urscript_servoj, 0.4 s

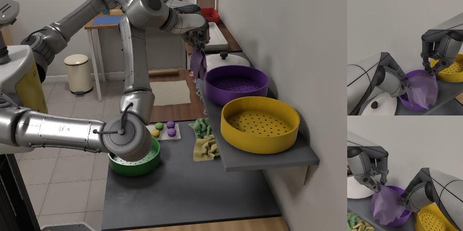R joints 80 38 -32 111 48 -94 67, 682 -39 541, 30 31 -90, 93 10 35, 0, tips 17 43 134, 18 59 135, 7 49 68, -11 46 60. L joints 107 60 -75 114 64 -62 86, 681 41 539, 29 -31 -90, -94 10 -34, 0, tips 17 -42 134, 18 -58 135, 7 -48 68, -11 -47 60. Torso joints 734. Base. Camera 524 -1027 919, 6 84 -54, 100 -9 -3
servoj([1.3971, 0.6612, -0.5573, 1.9378, 0.8417, -1.6463, 1.1658]) # right
rq_move(255) # right
set_thumb([0.017, 0.043, 0.134]) # right
set_index([0.018, 0.059, 0.135]) # right
set_middle([0.007, 0.049, 0.068]) # right
set_ring([-0.011, 0.046, 0.060]) # right
servoj([1.8643, 1.0558, -1.3144, 1.9853, 1.1136, -1.0792, 1.5096]) # left
rq_move(255) # left
set_thumb([0.017, -0.042, 0.134]) # left
set_index([0.018, -0.058, 0.135]) # left
set_middle([0.007, -0.048, 0.068]) # left
set_ring([-0.011, -0.047, 0.060]) # left
set_torso([0.734])
set_base([0.000, 0.000, 0.0000])

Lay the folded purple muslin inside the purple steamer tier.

servoj([1.3331, 0.6629, -0.5742, 1.9998, 0.8034, -1.6369, 1.1897]) # right
set_thumb([0.018, 0.056, 0.130]) # right
set_index([0.020, 0.047, 0.131]) # right
set_ring([-0.011, 0.045, 0.061]) # right
servoj([1.8252, 1.0659, -1.3448, 2.0449, 1.0395, -1.0638, 1.5723]) # left
set_thumb([0.018, -0.055, 0.129]) # left
set_index([0.019, -0.046, 0.130]) # left
set_middle([0.007, -0.049, 0.068]) # left
set_torso([0.735])
